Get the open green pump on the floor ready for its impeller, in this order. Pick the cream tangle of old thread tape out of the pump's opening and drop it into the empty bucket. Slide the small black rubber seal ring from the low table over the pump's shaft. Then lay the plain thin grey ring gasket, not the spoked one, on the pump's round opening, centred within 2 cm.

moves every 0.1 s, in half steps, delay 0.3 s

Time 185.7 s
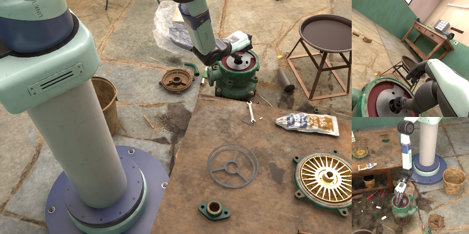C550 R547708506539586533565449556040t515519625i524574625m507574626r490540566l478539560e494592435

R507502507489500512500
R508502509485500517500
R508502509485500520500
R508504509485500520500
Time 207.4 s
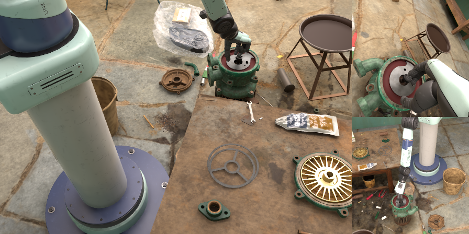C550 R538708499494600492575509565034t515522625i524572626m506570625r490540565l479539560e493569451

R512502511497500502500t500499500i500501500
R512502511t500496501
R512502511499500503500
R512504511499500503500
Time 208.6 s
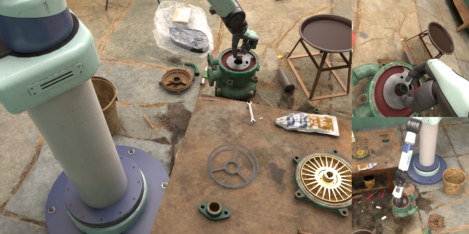C550 R545710505490599491575514565030t515524624i524569625m506569625r490540566l478539560e487577455

hold
hold
R500504500498500501500
R500508500496500505500
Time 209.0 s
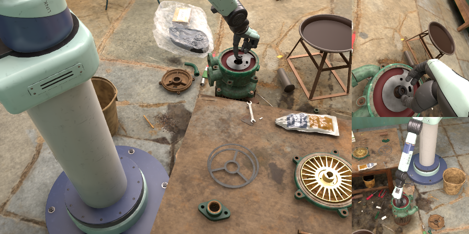C550 R546710506489599490574515565030t515524624i524569625m506569625r490540566l478539560e486579456

R500510500495500506500
R500512500494500509500
R500512500492500510500
R500512500491500508500
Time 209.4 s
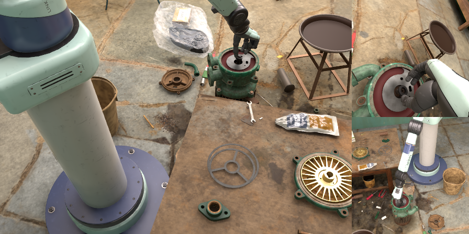C550 R546710506487599489574517565030t515524624i524569625m506569625r490540566l478539560e485580456

R497514499
R497514499
R496514498
R498512497
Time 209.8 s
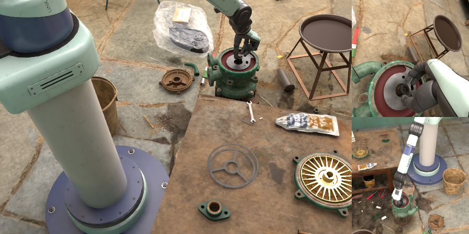C550 R546712505482597484573524564030t515524624i524569625m506569625r490540566l478539560e483587455

R499510498
hold
hold
Rt500505500i500496500m500496500
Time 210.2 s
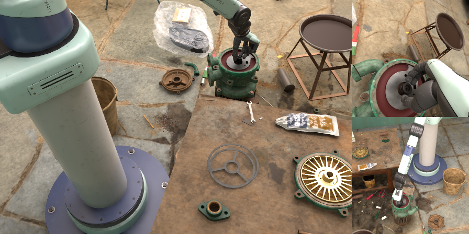C550 R545715505482597483573525564030t515524624i524569625m506569625r490540566l478539560e481590454

hold
Rt500505500i500496500m500496500
Rt500499500i500496500m500496500
Ri500496500m500496500
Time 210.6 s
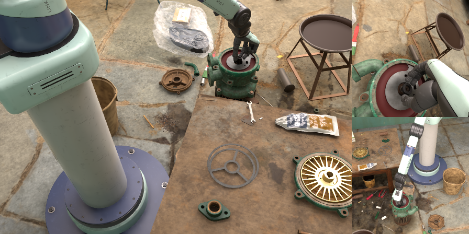C550 R545715505482597483573525564026t515526624i524568625m506567625r490540566l478539560e481592453

Rt500501500i499500500m500501500
Rt500507499i499498499m500498499r500500499l501500499
Rt501513497i499495498m500496498r500500497l501500497
Rt501515496i500493498m500493497
Rt501513496r500500497l501500497
Rt501513496i499493498r500500497l500500497
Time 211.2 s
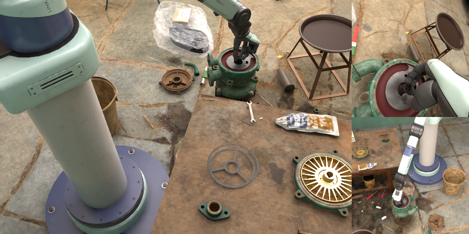C550 R545715505482597483573525564021t515528624i523565625m506564625r490540566l479539560e481592453

hold
Rr500500497l500500498
Rr500500497l500501498
hold
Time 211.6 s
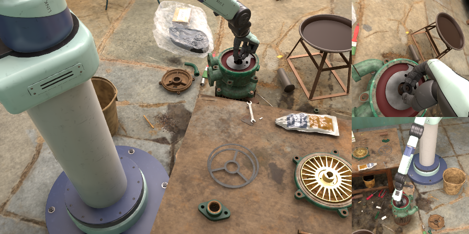C550 R545715505482597483573525564020t515529624i524564625m506564625r490540561l479539556e481592453

Rr500501498l500501498
hold
hold
R499502498t502521494i499489497m499490497r499501499l500501499
R495504496t503529489i498485495m499487494
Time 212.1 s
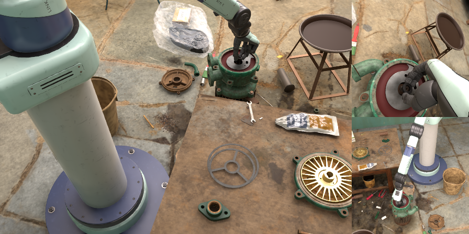C550 R545715505482597483573525564020t515529624i524564625m506564625r491541558l479541553e481592453

R494508495503500498500m499486494r499501499
R492510491505500497500t503529489i497484495r500501499
R490512490509500492500m500486494
R486514487509500489500r500501499l500500499
R485514486511500488500
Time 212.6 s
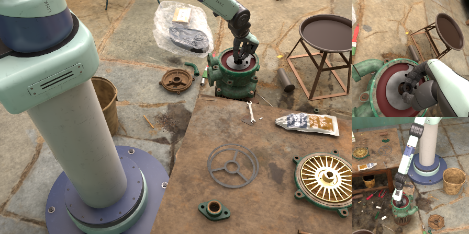C550 R545716505483597485573523564018t515530624i524564625m505563624r490542557l478542552e481591454

R485514486511500488500
R485516486511500488500
R488516489511500488500t502526489i497481493m500484493
R488514489509500489500
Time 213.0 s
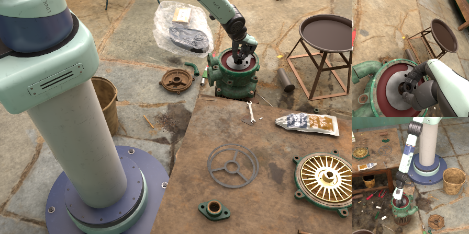C550 R545716504490599491575513565018t516532624i524565626m506564625r490543556l478542551e484585454

R490512492508500490500e531512450
R493510497e517512469
R497508499e505510487
R497506499
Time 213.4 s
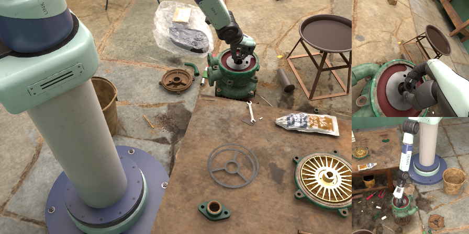C550 R544716504498600498576503565018t516533623i524566626m506565625r490543556l478542551e490583448

hold
hold
R499506498495500506500t503529488i497480493m499482492
R500502500492500510500t503524491i498484495m499485494
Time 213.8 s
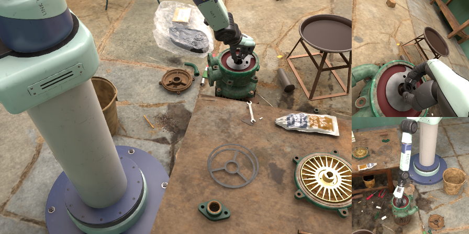C550 R544716504500600499575500566018t515532623i524565626m507565625r490543556l478542551e492583445

R501502502t501508498i499494499m500495499
Rt500499500i499502500m500501500
Rt500497500i499504500m500504500
Rt500498500i500504500m500504500
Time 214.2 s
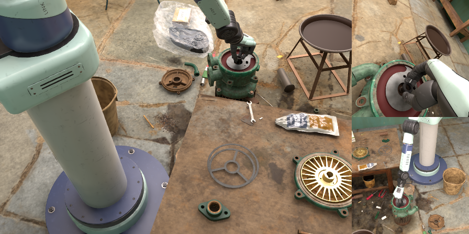C550 R545715504497600497575505566018t515531623i525565626m506564625r490543556l478542551e490583449

Rt500498500
R500500500
Rt500498500r500499502l500499501
Rt500498501i500499500r500498506l501498505
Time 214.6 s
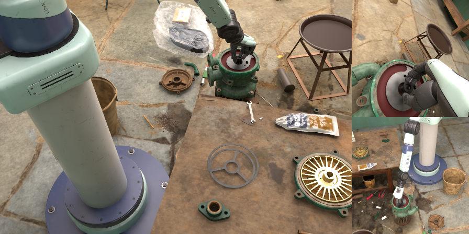C550 R544716504496600496575506565025t515528624i524569626m507568625r490543556l478542551e489583450

R501496502498500501500r500498505l501499504
R501492502497500502500t500498501r500497505l501499506
R502488503495500503500t500499500r500498503
R502486503493500505500r500499503l500499504
R502484503492500506500l500500502
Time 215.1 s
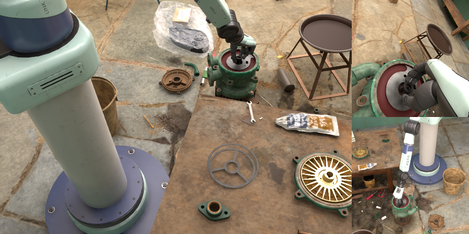C550 R544716504495600496575506565028t515526624i524569626m507569625r490541560l478540554e489583451

R502482503492500506500
R502484503493500505500r500501501
R502486503495500503500r500501501
Rr500501501
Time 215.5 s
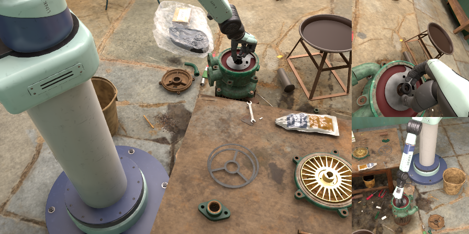C550 R545713505493599492575511565028t515525624i524569626m507569625r490539564l478539559e485581455

hold
Rr500500501
Rt500505500i499494500m500495500
hold
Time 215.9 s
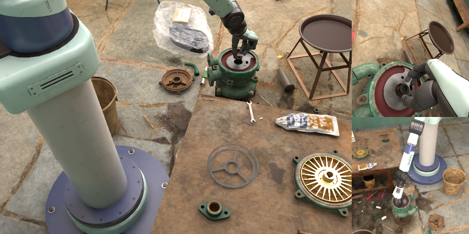C550 R545711505490599489575514565029t515525624i524569626m507569625r490540565l478539559e483580458

Rt500505500i500493500m500495500
Rt500504500m500495500
Rt500501500m500499500
Rt501507498i499495498m500496498r500500499l501500499
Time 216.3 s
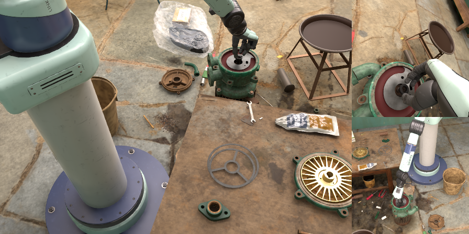C550 R545711505490599489575515565020t515529624i523563626m507564625r490540566l478539559e483580459

Rt500502500i500500499m500499500r500501500l501500500
Rt500505499i499498499m500497499r500500499
Rt501508497i499496499m499495498r500500497l500500498
Rt501512496i499494498m499494497r500500497
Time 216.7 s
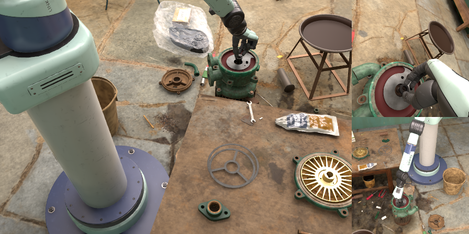C550 R545711505490599489575515565010t515534624i523558625m507561625r490540566l479539559e483580459

Rt500496501i501503501m500502501r500500501l500500501
Rt499492503l500500502
hold
hold
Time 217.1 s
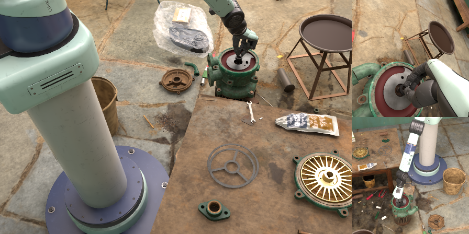C550 R545711505490599489575515565000t516543621i523554623m506555623r490540563l479540557e483580459

R500502500498500504500
R499506498496500505500
R499508498496500505500
R497508499
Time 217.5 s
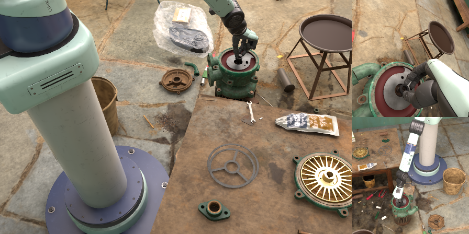C550 R545711505490599489575515565011t515534624i524560625m506560625r490540566l479539559e483580459

R500506500
R500506500
R502506499
R500506500
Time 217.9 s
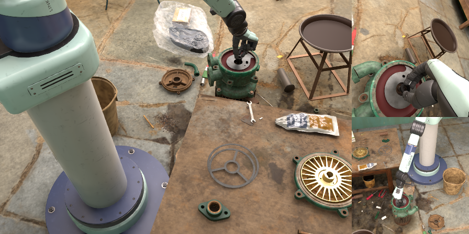C550 R545712505488598487574518564012t515533624i524560625m506560625r490540566l479540559e482582459

R499508498
R496510498
R494512495502500496500
R493514493504500495500m500501501
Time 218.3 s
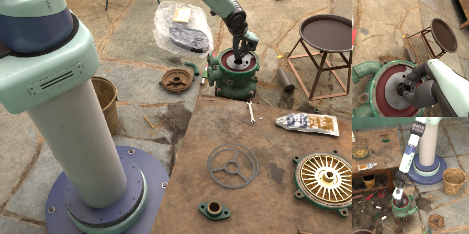C550 R545713505488598487574518564011t515533624i524560625m506560625r490540566l479539559e481583458

R490516490505500494500
R489518488507500493500i500502501
R488520489507500493500
R486522487507500493500m500501501
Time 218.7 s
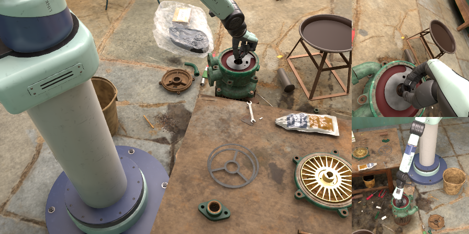C550 R545713505491599489575514565011t515533624i524560625m506560625r490540566l479539559e482583458

R485526486505500494500
R484526487505500494500
R484528487505498494500
R484528487505498494500m500500502
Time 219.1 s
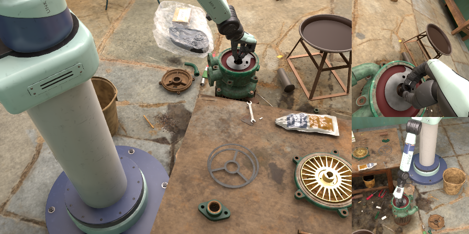C550 R545714504496600494575507565012t515533624i524560626m506561625r490540566l479540559e487581454

R484528487
Re504524478
Rt499500501
Ri500499500
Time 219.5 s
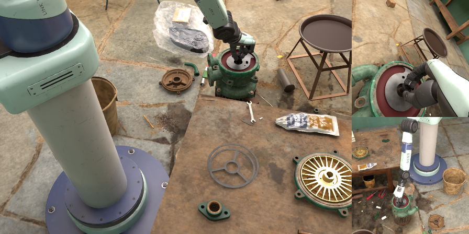C550 R544714504503600499575499566012t515534624i524561626m506561625r490540566l479540559e492581447

Rt499499501
R486526490m500499502
R489522491i500499499
R491516494m500498502
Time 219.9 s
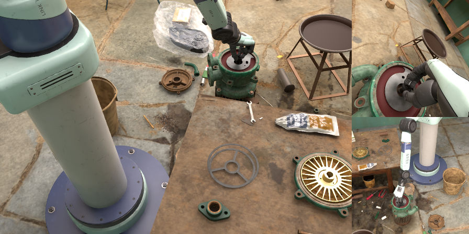C550 R544714504503600499575498566012t515534625i524561626m506562625r490540566l479539559e494581444

R495510496i500499499
R499506498t499492500i500505500m500504501
R499504498499500506500t499487500i500509501m500510501
R500504500498500508500t499488499m500511500
R502502499496502512500t500495499i500505500m500510500
R504496502490500514500t501501500m500503499
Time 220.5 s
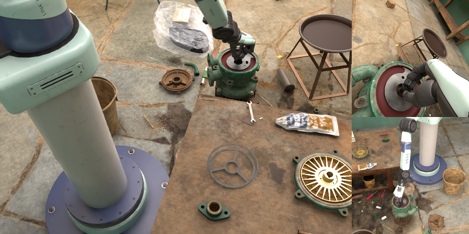C550 R544714504502600499575499566013t515532625i524561625m506561626r490540566l479539559e494581445

R509490506487500516500m500499499
R512486511485500517500m500497499
R512486511485500517500
R508486512486500515500
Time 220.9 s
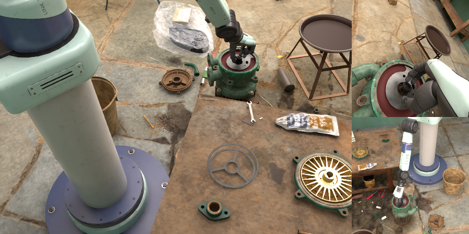C550 R544714504496600496575506566033t514523624i524569625m506572626r490540566l479539559e491581449

R506490508489500512500
R503494505491500508500
hold
hold
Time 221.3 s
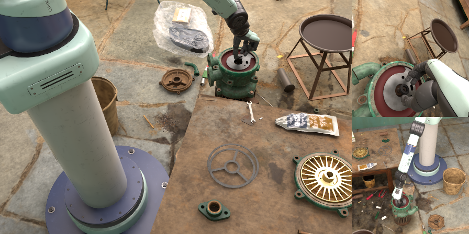C550 R546712505485598488574519565030t515524625i524570625m506570625r490540566l479539559e481584458

hold
hold
R504500502502500499500
R506500505504500495500
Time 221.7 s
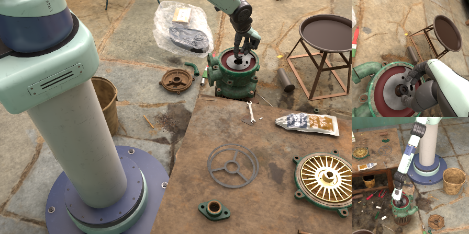C550 R546711506482597484573524564030t515524625i524570625m506570625r490540566l479539559e480587458

R508502509505500494500
R510504510508500490500
R510506508508500490500
R509506506506500491500
R505508504504500495500
R501508502503500498500
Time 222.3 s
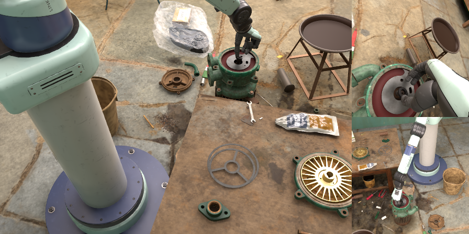C550 R547711507485598487574520564030t515524625i524570625m506570625r490540566l479540559e480588457

R499510498
R498508497
R498508494505500494500
R494508492509500489500
